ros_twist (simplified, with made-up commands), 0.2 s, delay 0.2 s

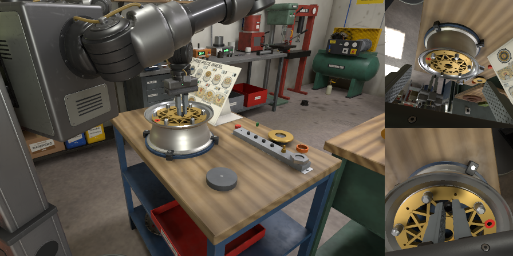R 387 -224 171, 0 0 -100, -83 56 -1, 12. L 535 110 307, -21 -60 -77, 94 -33 0, 110. Base. Camera -295 -621 477, 80 42 -43, 46 -89 -1

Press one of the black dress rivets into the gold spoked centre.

right_twist: {linear: {x: 0.000, y: 0.000, z: -0.025}, angular: {x: 0.00, y: 0.00, z: 0.00}}
right_gripper: {position: 0.000}
left_twist: {linear: {x: 0.000, y: 0.000, z: 0.000}, angular: {x: 0.00, y: 0.00, z: 0.00}}
left_gripper: {position: 0.110}
cmd_vel: {linear: {x: 0.000, y: 0.000}, angular: {z: 0.00}}
